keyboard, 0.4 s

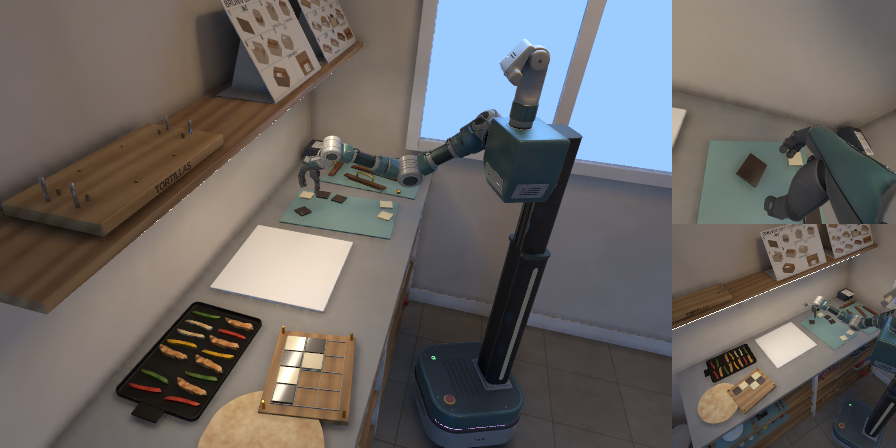R -72 884 1659, 0 100 -1, -67 0 75, 63, tips 15 8 124, 24 86 126, 7 86 126, -10 40 66, -21 39 60. Base. Camera 1009, 2 53 84, 100 -3 0

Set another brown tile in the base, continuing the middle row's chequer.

> a8 f22 w1 e1
